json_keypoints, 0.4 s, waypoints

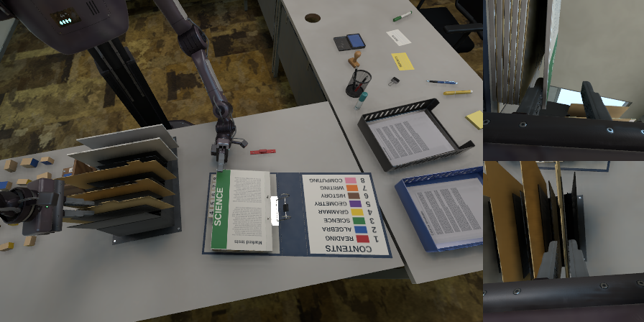R 631 -211 1070, -3 35 -94, 92 -36 -16, 13. L 608 145 820, 82 -58 2, 7 14 99, 49. Base. Camera 982 62 1616, -41 20 -89, 52 85 -5
{"right": {"points": [633.9, -252.5, 1182.8, 615.4, -204.8, 1073.0, 645.8, -216.8, 1067.7]}, "left": {"points": [510.4, 214.2, 817.2, 610.8, 149.6, 853.6, 605.8, 140.2, 785.7]}, "base": [0.0, 0.0, 0.000]}

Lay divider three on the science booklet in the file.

{"right": {"points": [634.0, -251.2, 1183.5, 621.2, -206.7, 1072.3, 639.7, -214.0, 1069.1]}, "left": {"points": [510.0, 214.0, 817.4, 610.4, 149.4, 854.0, 605.5, 139.8, 786.2]}, "base": [0.0, 0.1, 0.000]}
